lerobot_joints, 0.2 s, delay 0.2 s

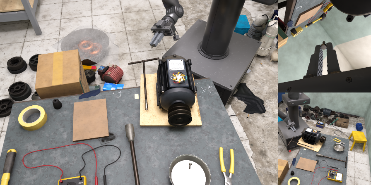R joints 76 92 20 123 -64 -69 -17, 451 -166 169, 97 9 -21, 0 92 39, 11. Camera 1180 293 871, -50 -38 -78, -59 81 -1
{"j1.pos": 76.2, "j2.pos": 92.2, "j3.pos": 19.6, "j4.pos": 122.5, "j5.pos": -64.1, "j6.pos": -69.4, "j7.pos": -16.9, "grip.pos": 10}

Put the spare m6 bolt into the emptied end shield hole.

{"j1.pos": 72.2, "j2.pos": 92.4, "j3.pos": 17.4, "j4.pos": 115.2, "j5.pos": -80.6, "j6.pos": -68.3, "j7.pos": -7.6, "grip.pos": 5}
